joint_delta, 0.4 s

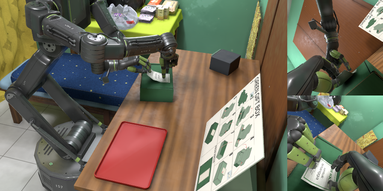R joints 82 27 -90 71 116 -63 -60, 532 -59 899, 0 -1 -100, -8 100 -1, 30, tips 15 24 125, 24 69 126, 6 69 125, -10 41 66, -22 39 59. L joints 36 -8 -85 86 -59 -108 73, 457 -74 906, 74 38 -55, -57 -7 -82, 0, tips 15 -42 124, 24 -53 125, 7 -53 125, -10 -42 56, -22 -42 51. Torso joints 407. Base. Camera 762 -1261 1615, -21 79 -57, 96 27 2

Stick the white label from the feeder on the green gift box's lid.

R472501500494490514484499t500501500i500500500m500500500r500500500l500500499 L500500501498501502501500t501490497i499504498m499504498r500501501l501501500 B500500500
